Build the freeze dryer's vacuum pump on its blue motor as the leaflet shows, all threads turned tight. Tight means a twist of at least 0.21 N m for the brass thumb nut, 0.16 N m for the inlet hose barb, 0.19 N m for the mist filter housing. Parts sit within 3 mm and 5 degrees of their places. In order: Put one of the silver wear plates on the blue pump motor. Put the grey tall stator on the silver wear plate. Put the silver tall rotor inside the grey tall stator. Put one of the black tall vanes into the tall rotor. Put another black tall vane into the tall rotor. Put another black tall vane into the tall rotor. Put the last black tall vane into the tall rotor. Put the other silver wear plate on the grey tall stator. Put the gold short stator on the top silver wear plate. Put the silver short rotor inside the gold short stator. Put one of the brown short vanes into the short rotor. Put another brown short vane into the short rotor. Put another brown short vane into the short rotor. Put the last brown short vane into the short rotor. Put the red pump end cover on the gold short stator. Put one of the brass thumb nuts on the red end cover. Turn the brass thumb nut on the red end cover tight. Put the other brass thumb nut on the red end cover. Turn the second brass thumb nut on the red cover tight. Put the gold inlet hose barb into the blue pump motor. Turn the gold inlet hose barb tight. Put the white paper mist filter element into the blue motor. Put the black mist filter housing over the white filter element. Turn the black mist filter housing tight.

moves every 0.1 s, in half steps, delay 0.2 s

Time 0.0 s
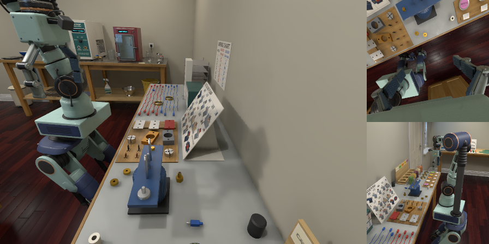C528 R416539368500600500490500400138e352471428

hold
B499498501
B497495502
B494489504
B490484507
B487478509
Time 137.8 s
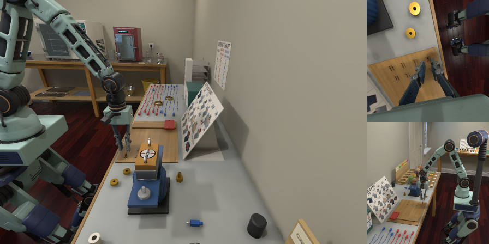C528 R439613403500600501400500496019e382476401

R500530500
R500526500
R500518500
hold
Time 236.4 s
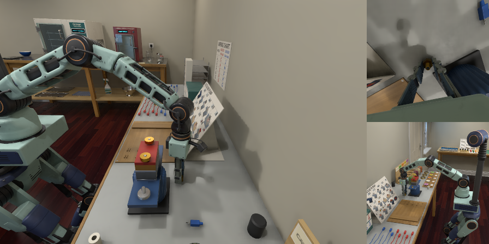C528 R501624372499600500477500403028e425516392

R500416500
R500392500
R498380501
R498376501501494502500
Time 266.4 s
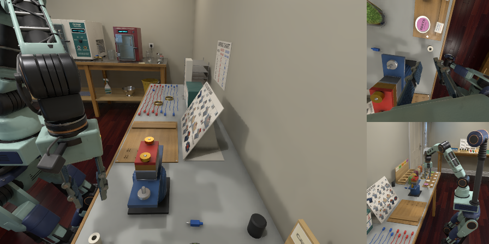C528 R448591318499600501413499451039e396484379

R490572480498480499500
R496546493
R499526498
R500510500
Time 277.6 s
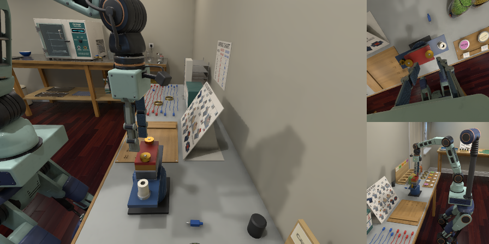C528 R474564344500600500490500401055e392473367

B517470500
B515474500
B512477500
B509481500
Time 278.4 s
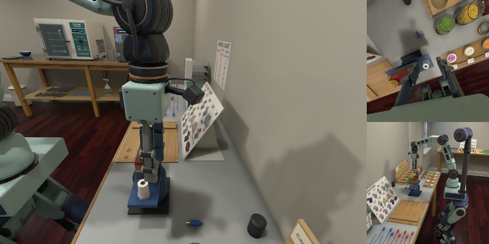C528 R488564321500600500490500401055e405473344

hold
hold
hold
R511504501
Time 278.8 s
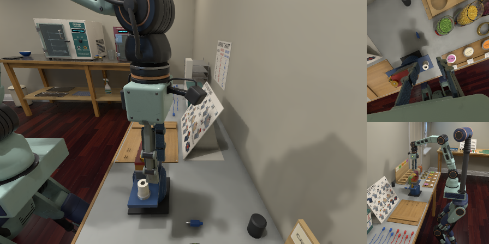C528 R488564321500600500490500401055e406473344

R525512501499500498500
R548522500499500496500
R565532501500500494500
R589540502500500492500
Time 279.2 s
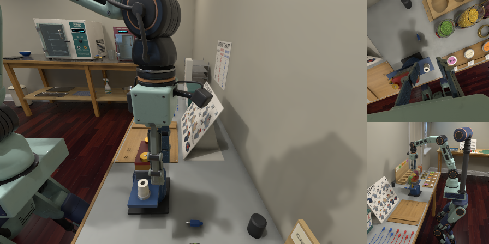C528 R492566321501600500490500401055e408474344

R603546502499500490500
R607548502498500488500
R609550502498500488500
R607550502498500488500
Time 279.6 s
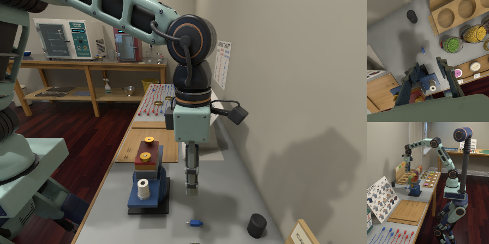C528 R512574322506600499490500401055e423481344

R607548502498500486500
R607548502498500486500
R606550505498500488500
R597556504499500490500
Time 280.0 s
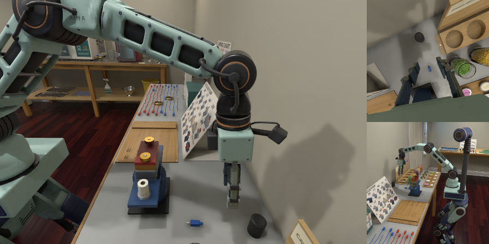C528 R535585323514599498490500401055e440496343

R580558502499500490500
R555562502500500492500
R527558500500500494500
R510544499
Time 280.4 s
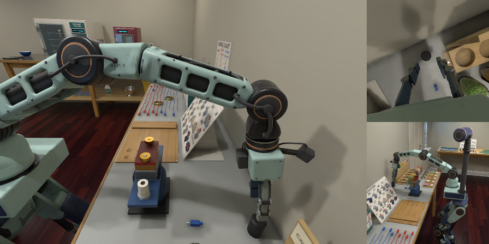C528 R554598324519598498489500401055e454516341

R502526499
R500512500
hold
hold
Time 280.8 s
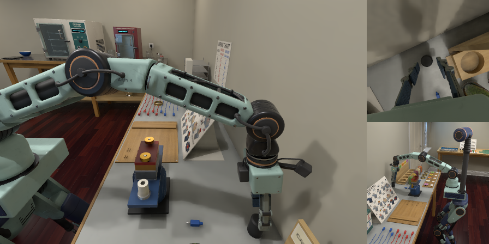C528 R556606323521598498489500401055e457521340

hold
R503508503
R504520507
R504534507
R503538503
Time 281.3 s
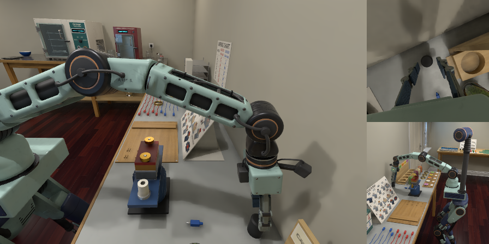C528 R557607324522598498489500401055e457522340

R501534502
R500524500
hold
R500504500500500500481
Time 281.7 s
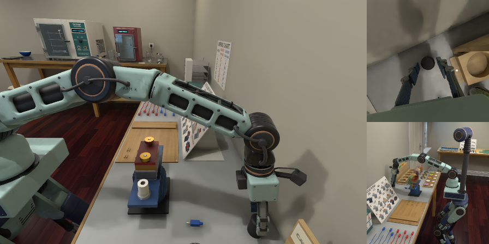C528 R557614325521598498489500401055e458525340

hold
hold
hold
hold
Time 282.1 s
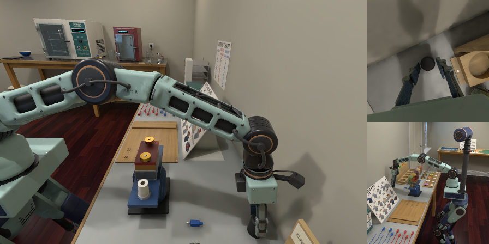C528 R557616325522598498489500401046e458526340

hold
R500498500500500500492
R500486500
R500468500498500501500
R500440500497500503500
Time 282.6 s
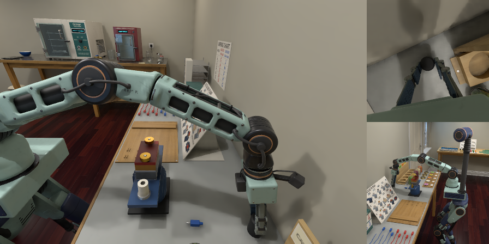C528 R557615325521598498489500401042e458526341

R496416499495502504500
R477402501497510503500
R453402504499520504500
R425410506499534504500e445406540
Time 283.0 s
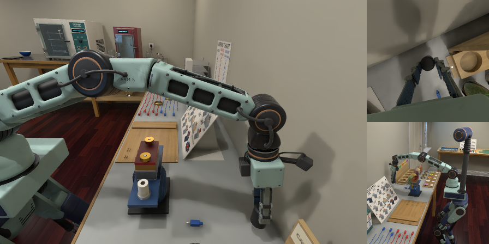C528 R557601324520598495488497401042e457522341

R404422507501544504500e429396549
R394426508501546502500e417400544
R393428506501546502500e416414534
R392430508501548504500e415426530
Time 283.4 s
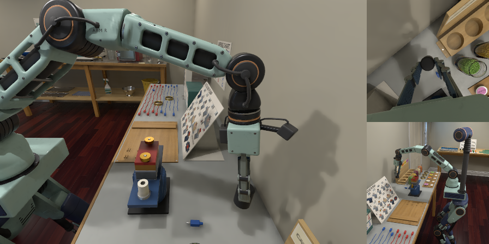C528 R539582326517598491462498407042e445502349

R392428508501548504500
R394430508501548502500
R392434508500548500500
R388442509498548501500
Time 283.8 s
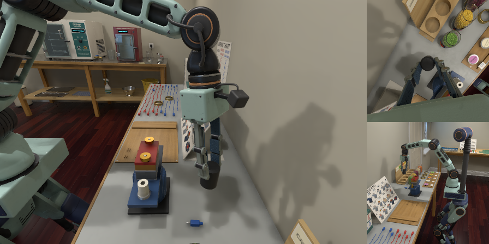C528 R516567327513598486433498426042e425484355

R386452510498546501500
R396470509498542501500
R408490505498536501500
R432520504498526501500
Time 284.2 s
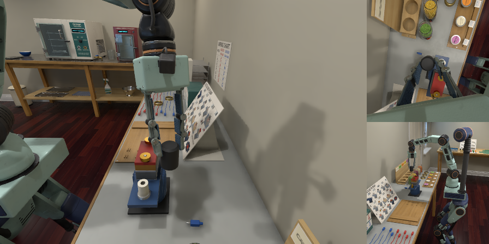C528 R491555329509598481411499454042e402472354

R455546503500518500500
R480564502
R494566502
R500550500
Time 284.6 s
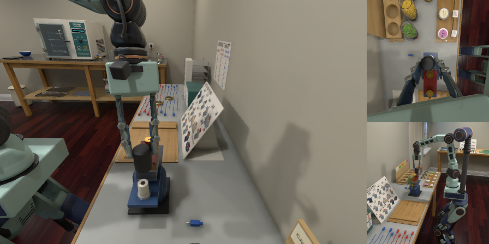C528 R478561330507598479405500470042e389468349

R500528500
R500514500500500500500
hold
hold
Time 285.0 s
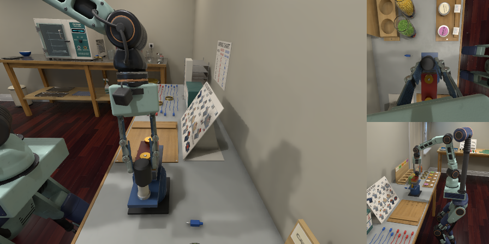C528 R478571330506598479405499470042e392469351

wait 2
R498502499
R495506497
R497508497
R499508498
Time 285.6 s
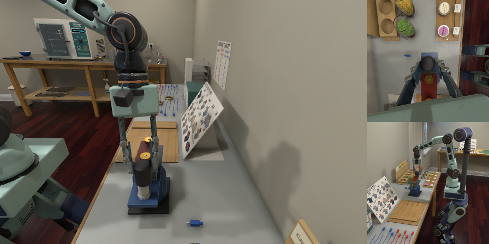C528 R478571330506598479405499470042e393469351

R500510500
R500510500
R500510500
R500510500
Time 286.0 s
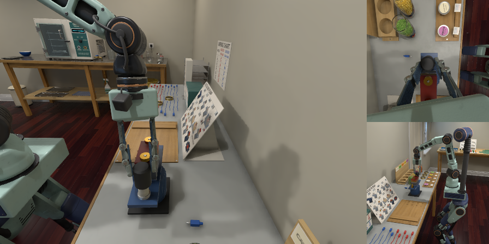C528 R477573329506598479405499470042e393469351

R500510500500498500500
R498510501
R498510501
R500510500
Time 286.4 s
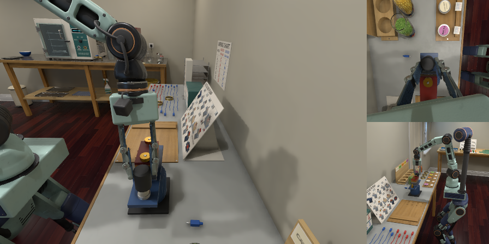C528 R477575329506598479405499470042e394470352

R502510499
R499510498
R499510498
R500510500
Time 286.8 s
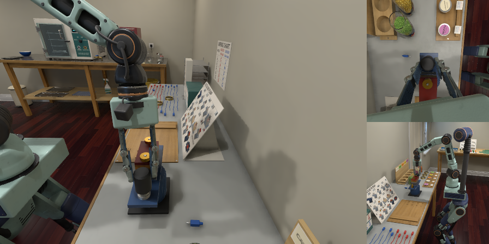C528 R477578329506598479405499469042e395470352

R501510502
R500510500
R500510500
R500510500
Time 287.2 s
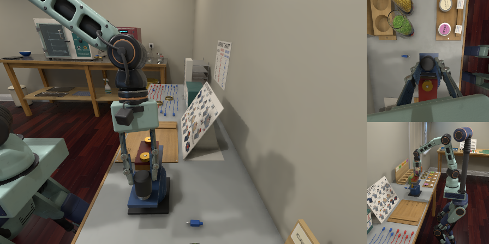C528 R477580329506598479405499469042e396470353

R500510500
R500510500
R500510500
R500500500
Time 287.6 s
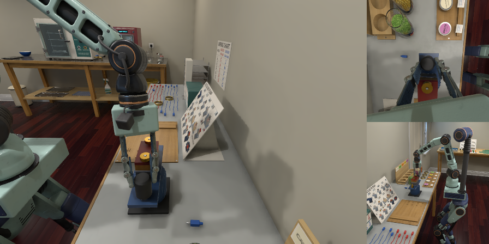C528 R477582329506598479405499469042e397471354

hold
hold
hold
hold
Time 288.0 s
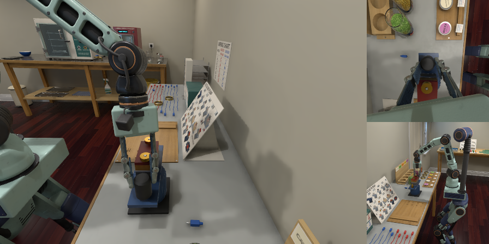C528 R477583329506598479405499469042e397471354

hold
R500500500500500500514
hold
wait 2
R502500499500498500500
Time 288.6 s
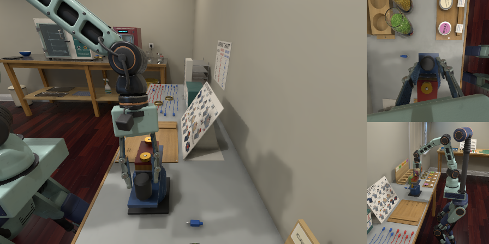C528 R477583329506598479405499469056e397471354

R501500498504482505500
R501500498510460512500
R501500496517436516500
R501500496522418516500
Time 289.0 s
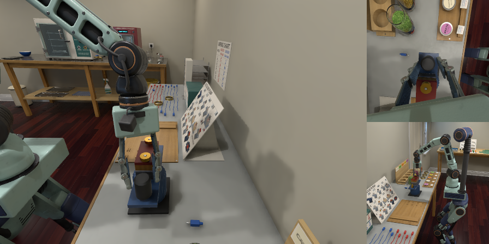C528 R477583329505598482408497460056e398471353

R501500496521426512500
R501500498515446508500
R502500499509470503500
hold
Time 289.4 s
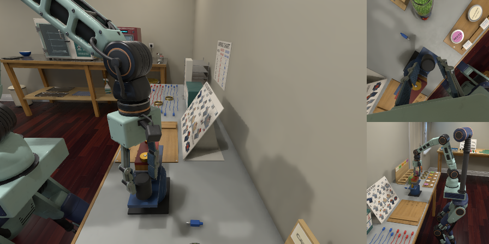C528 R477582328500600498441498419056e402471349

hold
hold
R498500501
R498500499500500500476
hold
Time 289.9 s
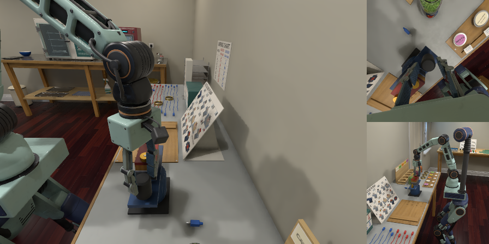C528 R478583328499600501449500414056e403472348

R500500500
hold
hold
hold
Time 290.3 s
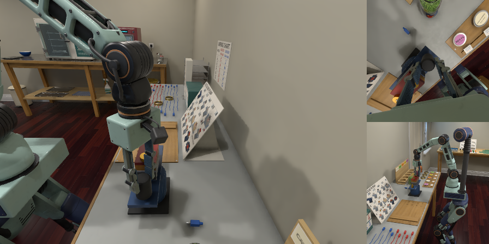C528 R477583328499600501449500414042e403472348

hold
hold
R500500500498550501500
R500500500498600501500
R500500500498618501500
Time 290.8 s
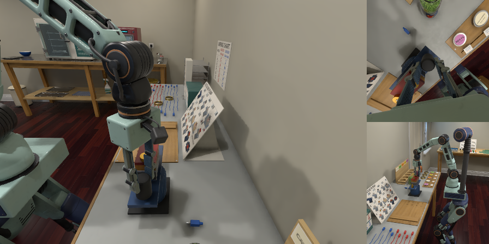C528 R477583328499600500445500417041e403472348

R500500500498618501500
R500500500498618501500
R500498500500618500500e505504524
R500498500500618500500
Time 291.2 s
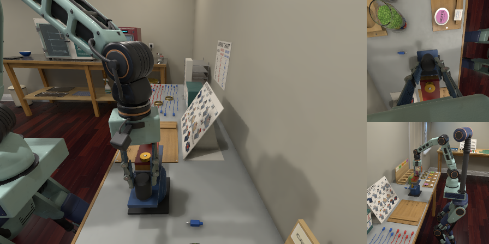C528 R477583328499600500401499490041e403472351

R498498501498614501500
R498498501500588500500
R498498501500560500510
R498498501500530500508
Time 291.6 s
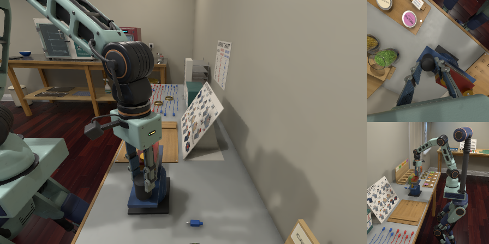C528 R477583328499600500427499568041e404473356

hold
hold
R501500498500492500500
R500500500500450500500
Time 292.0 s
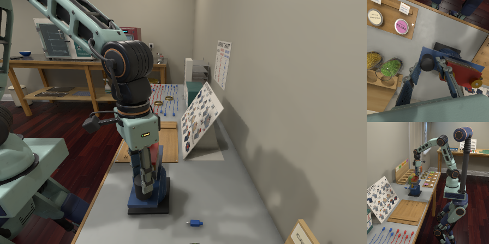C528 R477582328499600500441499581049e405473357

R500500500500406500500
R500500500500386500500
R500500500500382500500
R500500500500380500500
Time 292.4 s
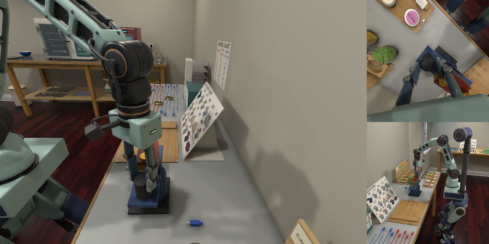C528 R477582328499600500411499545049e404473355

R500500500500380500500
R500502500501384502500
R500500500501386502500
R500500500500410500500
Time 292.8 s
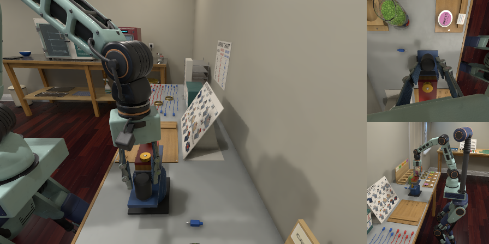C528 R477583328499600500409500459049e403472350

R500500500500440500483
R500500500500472500500
R500500500500492500500
hold
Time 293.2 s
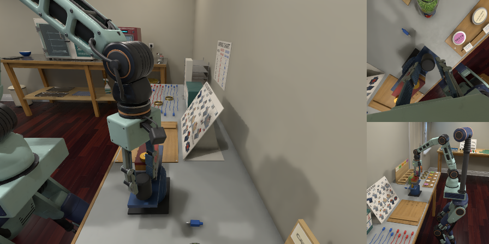C528 R477583328499600500447499415046e403472348

hold
hold
R500500500500508500500
R500500500500550500500
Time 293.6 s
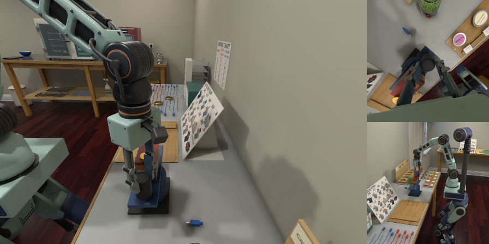C528 R477583328499600500448499414042e403472348

R500500500500594500500e503502516
R500500500500614500500
R500500500500618500500
R500500500500620500500
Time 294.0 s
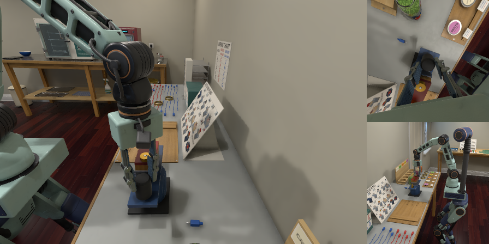C528 R477583328499600500415499447042e403472349

R500500500498618501500
R498498501498620501500
R498498501498614501500
R498498501500588500500
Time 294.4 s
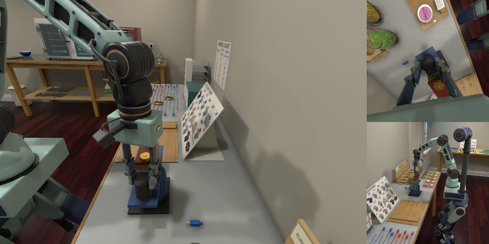C528 R477583328499600500406499534042e404473353

R498498501500560500510e503504518
R498498501498530501507
hold
R499500498500500500500
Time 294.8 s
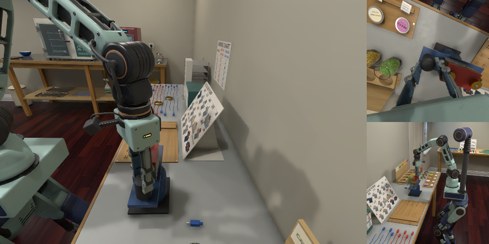C528 R477583328499600501440499580045e405473357

R501502498500492500500
R500500500500450500500
R500500500500406500500
R500500500500384500500
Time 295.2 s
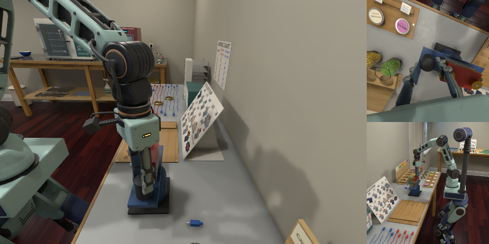C528 R477583328499600500436499577049e405474357

R500500500500382500500
R501500502500380500500
R500500500502382501500
R500500500501382502500
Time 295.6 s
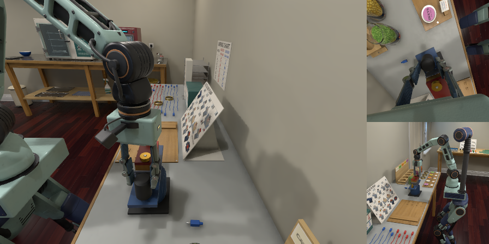C528 R477583328499600500400499502049e404472353

R500500500500388500500
R500500500500412500500
R500500500502440499483
R500500500500472500500
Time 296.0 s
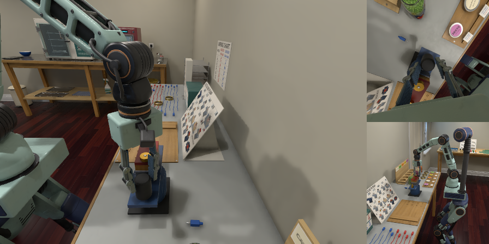C528 R477583328499600500433499426049e403472349

R500500500500492500500
hold
R500500500500500500500
hold
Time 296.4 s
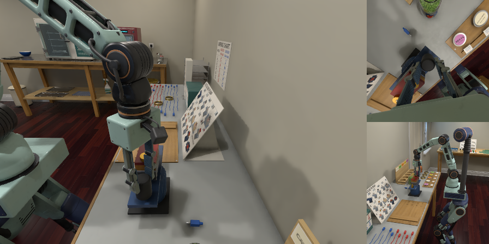C528 R477583328499600500448500414041e403472348

R500500500500508500500
R500500500500550500500
R500500500500594500500
R500500500500614500500e504502520
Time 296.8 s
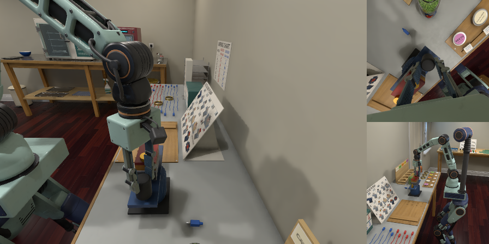C528 R477583328499600500443500418041e403472348

R500500500500616500500
R500500500500618500500
R500500500500620500500
R500500500500618500500
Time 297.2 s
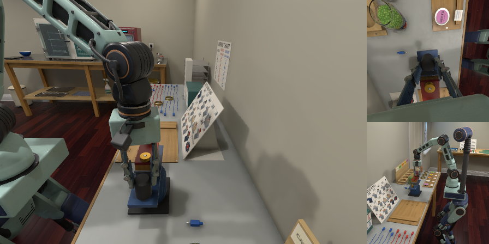C528 R477583328499600500401499489041e404472351

R498500501500612500500
R498500501498590501500
R498500501498558501510
R498498501500530500507
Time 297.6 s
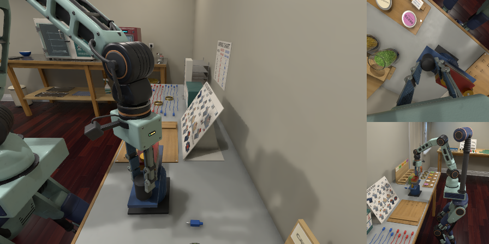C528 R477583328499600500426499568041e405473355

hold
hold
R502502499500492500500
R500502500500450500500
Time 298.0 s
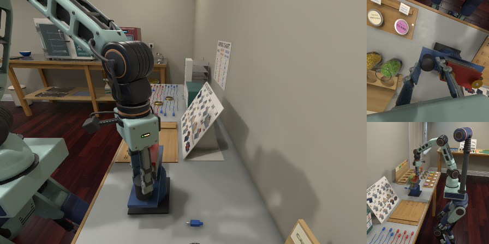C528 R477583328499600500441499581048e405473356

R500500500500406500500
R500500500500386500500
R500500500500382500500
R500500500500380500500
